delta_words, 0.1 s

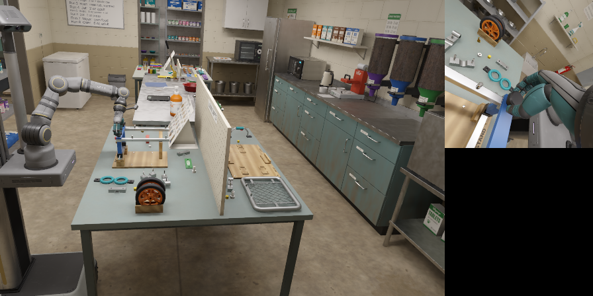R -508 626 1613, 0 100 -1, -8 -1 -100, 27, tips 12 18 104, 19 56 105, 3 59 105. Base. Camera 831, 3 38 92, 100 -8 0

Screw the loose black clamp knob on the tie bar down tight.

R right 0 tipaway 0 close 15t510518495i498489497m500491497 B500500500
